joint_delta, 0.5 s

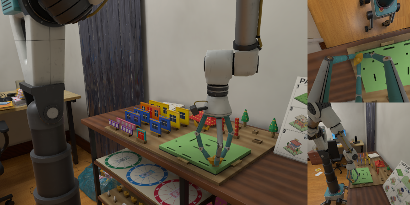R joints -52 138 -5 111 -70 22 164, 373 -367 60, 0 0 -100, 69 72 0, 27, tips 0 -19 199, 17 11 199, -17 10 199. Torso joints 462. Base. Camera -210 -776 432, 62 74 -26, 76 -65 -4

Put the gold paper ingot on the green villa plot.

R663476461555543599446485t500506498i494496498m506496498
